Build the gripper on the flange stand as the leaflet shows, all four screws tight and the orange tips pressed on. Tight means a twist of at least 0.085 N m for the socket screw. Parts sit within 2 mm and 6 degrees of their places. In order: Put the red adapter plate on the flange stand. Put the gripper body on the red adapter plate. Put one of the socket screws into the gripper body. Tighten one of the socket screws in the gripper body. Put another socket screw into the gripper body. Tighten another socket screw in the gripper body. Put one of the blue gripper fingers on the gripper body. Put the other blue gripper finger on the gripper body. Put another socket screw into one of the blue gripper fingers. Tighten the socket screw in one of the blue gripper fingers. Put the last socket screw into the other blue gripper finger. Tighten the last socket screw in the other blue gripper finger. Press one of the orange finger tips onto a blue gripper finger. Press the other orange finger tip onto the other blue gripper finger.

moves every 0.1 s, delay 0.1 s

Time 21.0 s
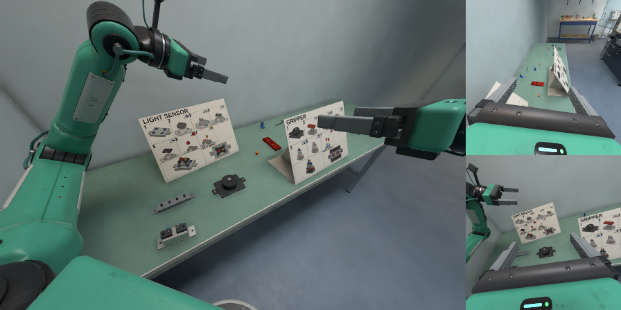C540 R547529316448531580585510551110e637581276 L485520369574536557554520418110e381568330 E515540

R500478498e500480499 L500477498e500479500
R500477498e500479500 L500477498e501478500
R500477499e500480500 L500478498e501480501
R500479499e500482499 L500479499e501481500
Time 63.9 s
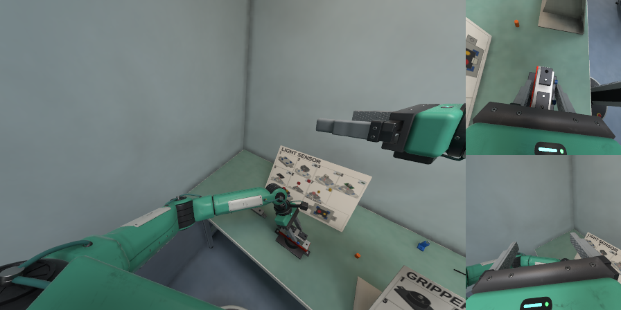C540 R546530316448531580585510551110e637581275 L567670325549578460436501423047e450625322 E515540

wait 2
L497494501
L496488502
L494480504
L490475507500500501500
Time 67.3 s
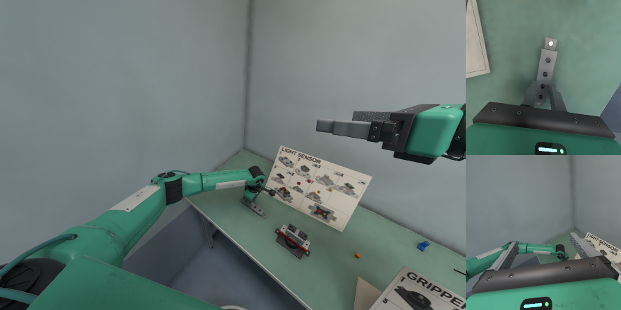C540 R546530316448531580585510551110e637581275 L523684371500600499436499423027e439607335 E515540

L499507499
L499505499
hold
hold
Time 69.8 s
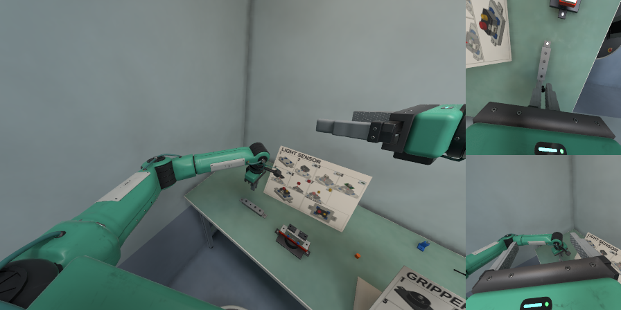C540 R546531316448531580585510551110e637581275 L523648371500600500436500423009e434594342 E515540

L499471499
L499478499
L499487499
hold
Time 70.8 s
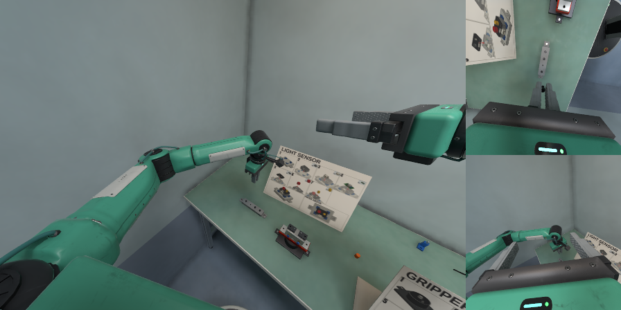C540 R546531316448531580585510551110e638581275 L523636371500600500436500423009e435588343 E515540

B499475462
B499468452
B498463443
B498458435
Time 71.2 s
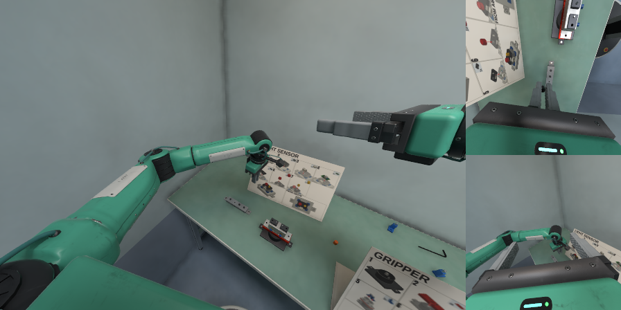C540 R547531315448531580585510551110e638581274 L523636371500600500436500423009e435588343 E515540

B497453428
B497450423
B497449420
B497448418
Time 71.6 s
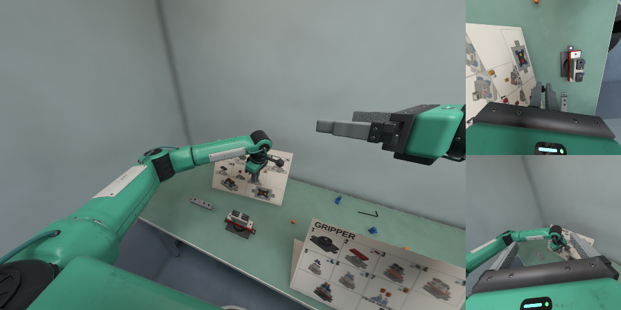C540 R546531315448531580585510551110e637581274 L523636371500600500436500423009e434588343 E515540

B496447418
B496448421
B497451424
B497455429
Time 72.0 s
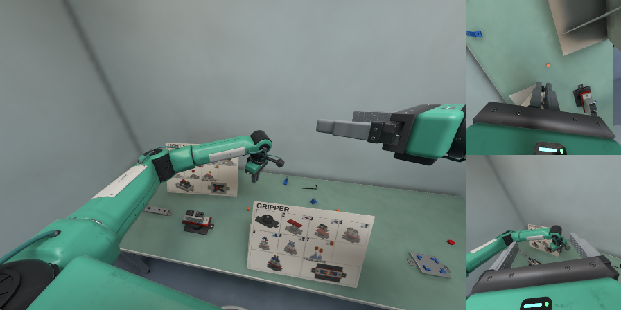C540 R546531315448531580585511551110e636581274 L522636371499600500436500423009e433588343 E515540

B498459436
B499464445
B499470454
B499477464
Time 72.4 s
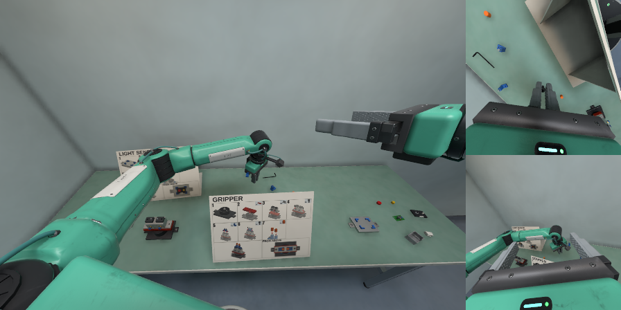C540 R546531316448531580585511551110e636581275 L522636371499600500436500423009e433588344 E515540

B500484476
B500492487
hold
hold
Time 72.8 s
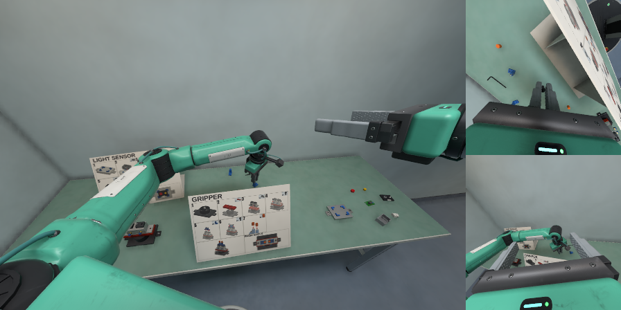C539 R546531316448531580585511551110e635581276 L522636372499600500436500423009e432588344 E515540

hold
hold
hold
hold
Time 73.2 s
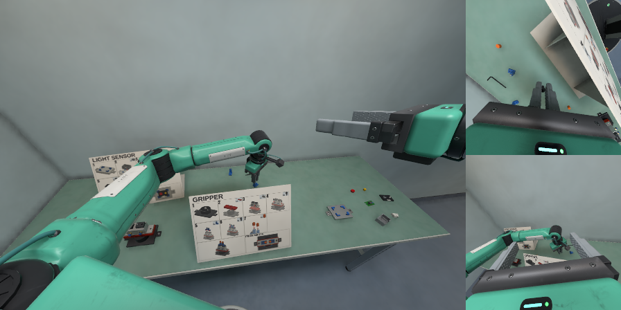C540 R547531316448531580585510551110e637581275 L523636371500600500436500423009e435588344 E515540

hold
hold
L486493496
L473486491500498500500
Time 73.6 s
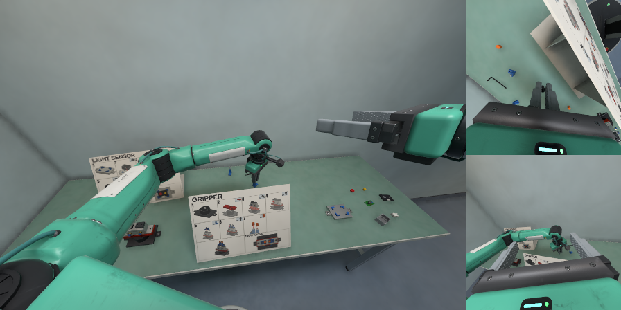C540 R546531316448531580585510551110e637581275 L523636371500600500436500423009e434588344 E515540

L459479487500494500500
L450475483500491500500
L445472482499489500500
L445473482499489500500
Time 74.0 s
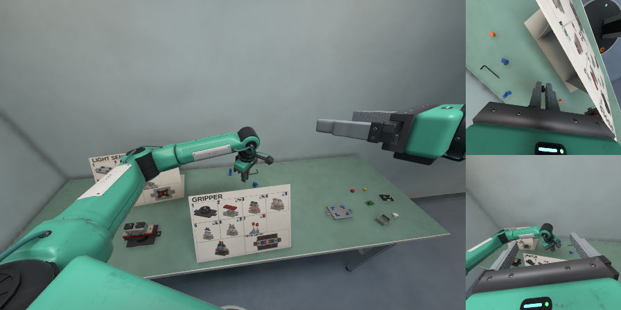C540 R546531316448531580585510551110e637581275 L508629366500600501442501418009e418586342 E515540

L444476483499489500500
L443479482499488501500
L442484481499488501500
L441489481500489500500
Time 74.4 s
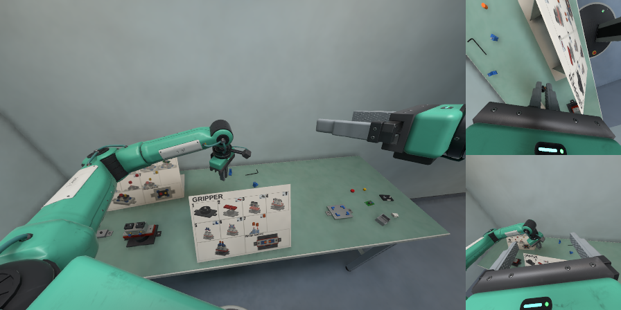C540 R546531316448531580585510551110e637582275 L485619359500600500457501410009e396581336 E515540

L440496480500489500500
L440501480499488500500
L441509481499488500500
L442515482500489500500
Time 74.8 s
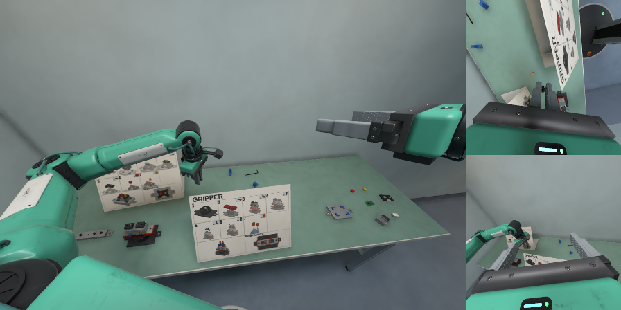C540 R546531316448531580585510551110e637582275 L461617351500600500472501404009e374578322 E515540

L445522482500489501500
L448527482499488501500
L450531483499488500500
L451533483500489500500
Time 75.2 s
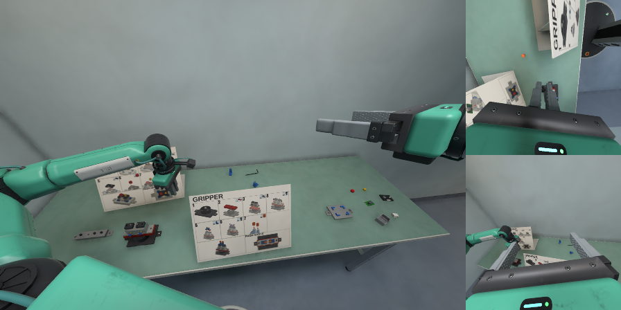C539 R547531316448531580585510551110e638582275 L437626344500600500488500401009e355572301 E515540

L452535484501489500500
L454536484500489500500
L459536486500490500500
L466535488500492500500
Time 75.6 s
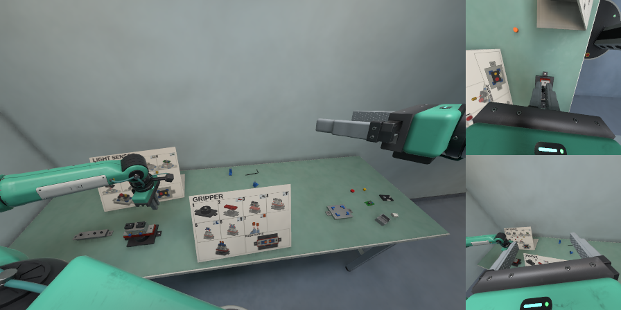C539 R547531316448531580585510551110e638582275 L417641338500600500505500400009e345563283 E515540

L476534491
L485531494
L494524497
L499515498
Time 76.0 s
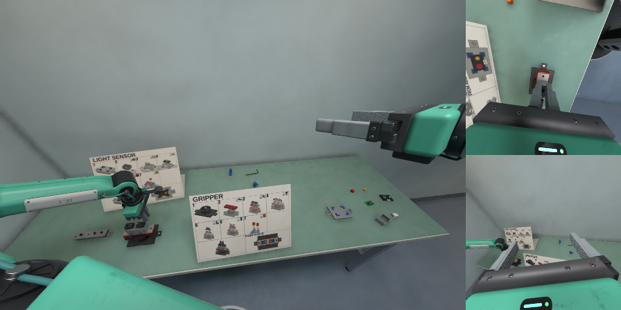C539 R547531316448531580585510551110e638582275 L406656335501600500512500401009e344560279 E515540

L501507498
hold
hold
hold
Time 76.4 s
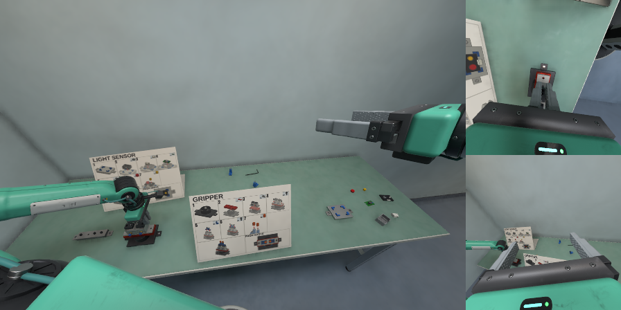C539 R547531316448531580585510551110e638582275 L405660334501600500512500401009e344561279 E515540

hold
hold
L502499500
hold
hold
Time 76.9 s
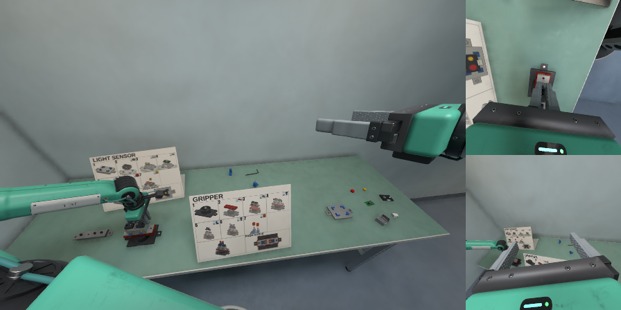C539 R547531316448531580585510551110e638582275 L406660334501600500512500401009e344562280 E515540

hold
L500512497501499501500
L499524496501499502500
L500527497
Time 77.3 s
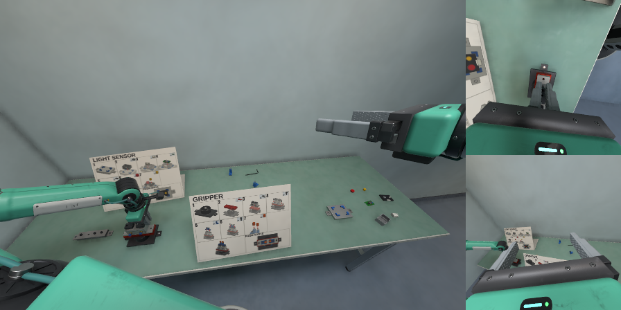C539 R547531316448531580585510551110e637582275 L405664334500600500512500401009e344562280 E515540

L500521499
L500511499
hold
L500499498
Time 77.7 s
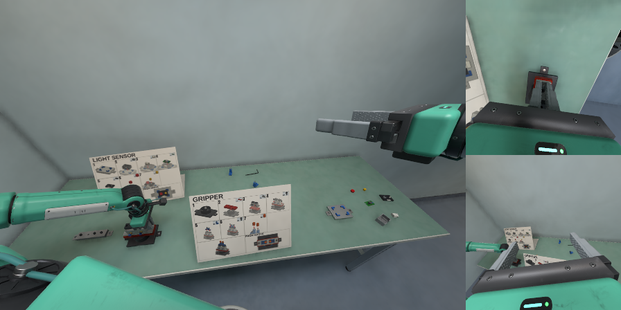C540 R547531316448531580585510551110e638582275 L405671334499600500512501401009e346567283 E515540

hold
hold
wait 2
L500501499
L500502499
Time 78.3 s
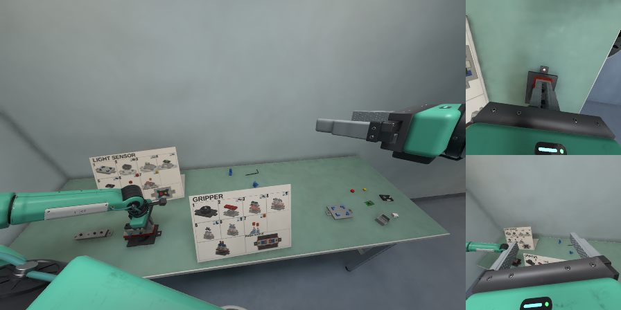C539 R547531316448531580585510551110e638582275 L405671334499600501512501401009e346567283 E515540

L500503499
L501503499
L501503499
L501503499
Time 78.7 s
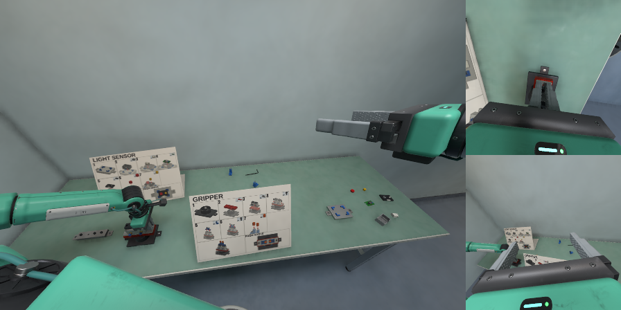C539 R547531316448531580585510551110e638582275 L405673334499600501512501401009e346568283 E515540

L501503498
L501503498
L501503499
L500502499
